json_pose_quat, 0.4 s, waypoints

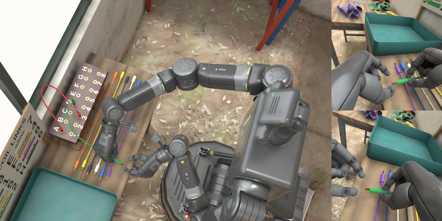R 496 145 40, -29 14 -95, 23 97 7, 0, tips 15 36 124, 17 54 125, 7 44 66, -10 42 58, -22 41 53. L 427 147 51, 74 -1 -67, -1 -100 0, 14, tips 14 -27 123, 16 -68 127, 7 -44 74, -10 -42 64, -21 -39 59. Base. Camera 341 439 1509, 1 -35 -94, -94 -32 10
{"right": {"position": [0.496, 0.145, 0.040], "rotation": [0.156, -0.107, -0.981, -0.053], "gripper": 0.000, "thumb": [0.015, 0.036, 0.124], "index": [0.017, 0.054, 0.125], "middle": [0.007, 0.044, 0.066], "ring": [-0.010, 0.042, 0.058], "little": [-0.022, 0.041, 0.053]}, "left": {"position": [0.427, 0.147, 0.051], "rotation": [0.002, 0.914, -0.004, 0.406], "gripper": 0.014, "thumb": [0.014, -0.027, 0.123], "index": [0.016, -0.068, 0.127], "middle": [0.007, -0.044, 0.074], "ring": [-0.010, -0.042, 0.064], "little": [-0.021, -0.039, 0.059]}, "base": [0.000, 0.000, 0.000]}

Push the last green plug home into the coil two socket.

{"right": {"position": [0.515, 0.136, 0.101], "rotation": [0.025, -0.087, -0.995, -0.041], "thumb": [0.015, 0.040, 0.123], "index": [0.017, 0.050, 0.123], "ring": [-0.010, 0.041, 0.059], "little": [-0.021, 0.041, 0.053]}, "left": {"position": [0.423, 0.151, 0.064], "rotation": [0.009, 0.911, -0.070, 0.406], "gripper": 0.011, "thumb": [0.015, -0.029, 0.124], "index": [0.015, -0.066, 0.126], "middle": [0.007, -0.044, 0.075], "ring": [-0.010, -0.041, 0.065]}}
